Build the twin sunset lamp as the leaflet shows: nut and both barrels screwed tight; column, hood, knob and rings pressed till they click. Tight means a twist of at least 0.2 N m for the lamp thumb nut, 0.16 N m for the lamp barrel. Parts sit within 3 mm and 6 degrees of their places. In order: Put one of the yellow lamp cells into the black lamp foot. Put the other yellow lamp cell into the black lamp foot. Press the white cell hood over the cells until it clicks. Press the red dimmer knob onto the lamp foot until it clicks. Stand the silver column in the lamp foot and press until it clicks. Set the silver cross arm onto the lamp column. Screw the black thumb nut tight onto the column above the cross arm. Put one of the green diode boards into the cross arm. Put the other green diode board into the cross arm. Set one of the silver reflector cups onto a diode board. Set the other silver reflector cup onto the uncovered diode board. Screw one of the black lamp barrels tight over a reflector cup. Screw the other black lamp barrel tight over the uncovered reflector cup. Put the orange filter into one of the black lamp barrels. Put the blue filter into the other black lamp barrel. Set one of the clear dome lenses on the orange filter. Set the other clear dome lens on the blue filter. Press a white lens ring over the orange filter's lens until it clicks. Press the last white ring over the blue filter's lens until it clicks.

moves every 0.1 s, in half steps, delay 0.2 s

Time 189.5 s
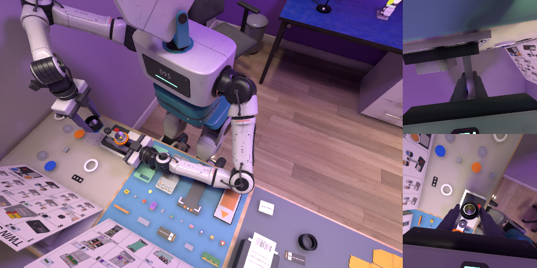C561 R398666352500600500498500600061e365597419 L407686348410508544456500410019e540676300

R498500499500384500500
R498500499500384500500
R498502499500386500500e496512500
R500502500500386500500
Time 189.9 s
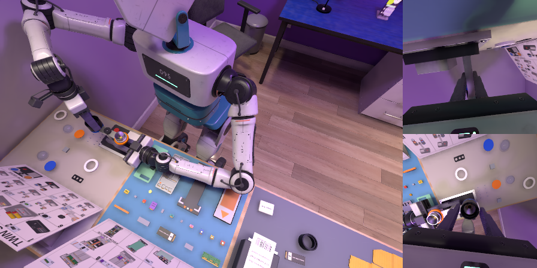C561 R397666352500600501422500562061e363600418 L407686348410508544456500410019e540676300

R500500500500386500500
R498500499500384500500e496512500
R498500499500384500500
R501500498500386500500
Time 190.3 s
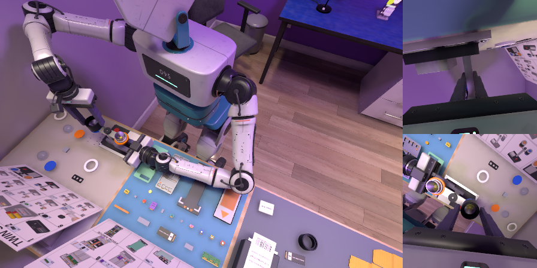C561 R397666352499600500402499480061e363603418 L407686348410508544456500410019e540676300

R501502498500386500500
R498502499500384500500e498510499
R498500499500384500500
R498500499500386500500
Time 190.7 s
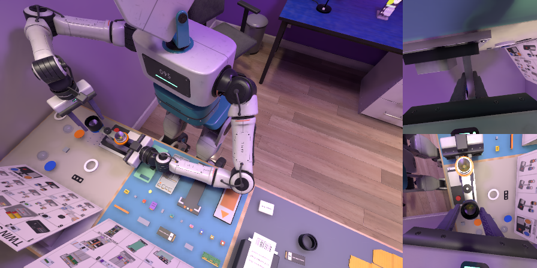C561 R397666352499600499452499412061e362606418 L407686348410508544456500410019e540676300

R500502500502386501500
R500500500502384501500e498506499
R501500498501384498500
R498500499501386498500
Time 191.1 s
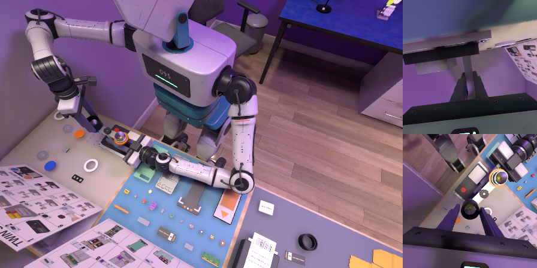C561 R397666352500600499537499407061e361609417 L407686348410508544456500410019e540676300

R498502499500386500500
R500500500499392502483e499506497
R500500500500432500500
hold
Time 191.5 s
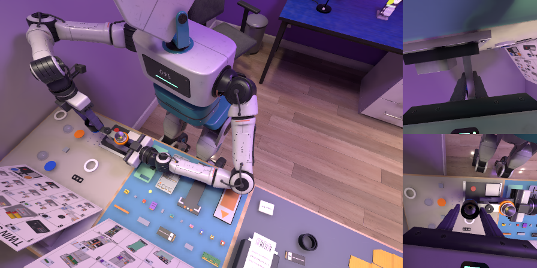C561 R397666352500600499596499472061e361611417 L407686348410508544456500410019e540676300

R498502499500498500500
hold
hold
R498502499500508500500
R498502499500550500500
